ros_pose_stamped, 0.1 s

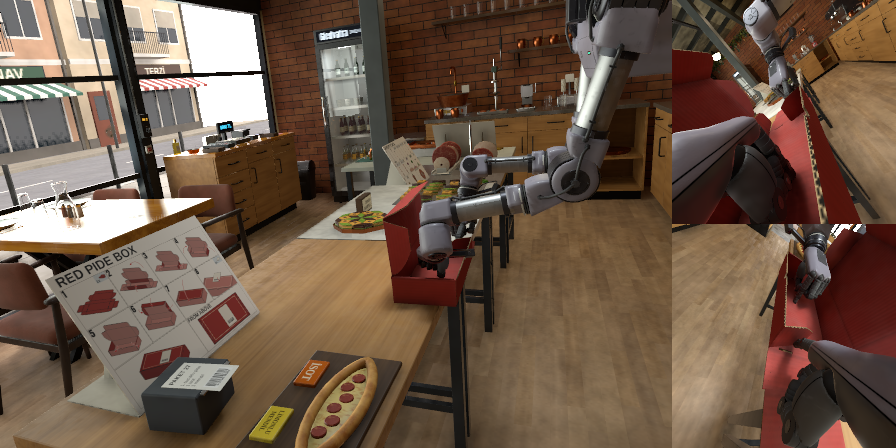R 381 -204 825, -8 -18 -98, 44 88 -19, 33, tips 21 44 80, 30 142 99, 5 43 74, -11 40 66, -27 37 60. L 437 64 814, 7 -30 -95, -19 93 -30, 0, tips 22 -44 80, 20 -47 124, 5 -44 75, -11 -40 66, -27 -37 59. Base. Camera 254 1302 1339, 34 -90 -27, -94 -32 -11
right_pose: {position: {x: 0.3805, y: -0.2040, z: 0.8250}, orientation: {x: -0.231, y: -0.968, z: 0.095, w: 0.021}}
right_gripper: {position: 0.0333}
right_thumb: {thumb_x: 0.0212, thumb_y: 0.0443, thumb_z: 0.0805}
right_index: {index_x: 0.0301, index_y: 0.1419, index_z: 0.0986}
right_middle: {middle_x: 0.0050, middle_y: 0.0434, middle_z: 0.0742}
right_ring: {ring_x: -0.0113, ring_y: 0.0398, ring_z: 0.0662}
right_little: {little_x: -0.0270, little_y: 0.0374, little_z: 0.0601}
left_pose: {position: {x: 0.4371, y: 0.0643, z: 0.8140}, orientation: {x: -0.102, y: 0.983, z: -0.153, w: 0.018}}
left_gripper: {position: 0.0000}
left_thumb: {thumb_x: 0.0215, thumb_y: -0.0436, thumb_z: 0.0804}
left_index: {index_x: 0.0204, index_y: -0.0473, index_z: 0.1245}
left_middle: {middle_x: 0.0050, middle_y: -0.0436, middle_z: 0.0746}
left_ring: {ring_x: -0.0113, ring_y: -0.0404, ring_z: 0.0661}
left_little: {little_x: -0.0270, little_y: -0.0375, little_z: 0.0593}
base: {forward: 0.0000, left: 0.0000, turn_left: 0.000}

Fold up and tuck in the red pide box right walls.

right_pose: {position: {x: 0.3711, y: -0.1774, z: 0.8230}, orientation: {x: -0.184, y: -0.978, z: 0.093, w: 0.019}}
right_gripper: {position: 0.0323}
right_thumb: {thumb_x: 0.0212, thumb_y: 0.0438, thumb_z: 0.0802}
right_index: {index_x: 0.0294, index_y: 0.1392, index_z: 0.1017}
right_middle: {middle_x: 0.0050, middle_y: 0.0438, middle_z: 0.0743}
right_ring: {ring_x: -0.0111, ring_y: 0.0399, ring_z: 0.0665}
right_little: {little_x: -0.0269, little_y: 0.0373, little_z: 0.0594}
left_pose: {position: {x: 0.4293, y: 0.0650, z: 0.8023}, orientation: {x: -0.102, y: 0.984, z: -0.147, w: 0.016}}
left_thumb: {thumb_x: 0.0215, thumb_y: -0.0437, thumb_z: 0.0800}
left_index: {index_x: 0.0214, index_y: -0.0543, index_z: 0.1265}
left_middle: {middle_x: 0.0050, middle_y: -0.0436, middle_z: 0.0745}
left_ring: {ring_x: -0.0113, ring_y: -0.0404, ring_z: 0.0659}
left_little: {little_x: -0.0270, little_y: -0.0375, little_z: 0.0592}
base: {forward: 0.0000, left: -0.0001, turn_left: 0.000}
